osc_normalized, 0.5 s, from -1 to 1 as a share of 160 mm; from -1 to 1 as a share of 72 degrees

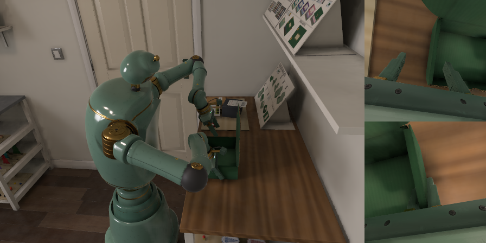R 469 -67 19, 48 0 -88, 0 -100 0, 9. L 436 183 105, 45 -1 -89, -6 -100 -2, 75. Base. Camera 484 -972 845, -16 85 -51, 99 15 -7

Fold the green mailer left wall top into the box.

[0.000, 0.000, 0.000, 0.000, 0.000, 0.000, 1.00, -0.042, 0.691, 0.128, 0.041, 0.142, -0.301, -0.99, 0.000, 0.000, 0.000]
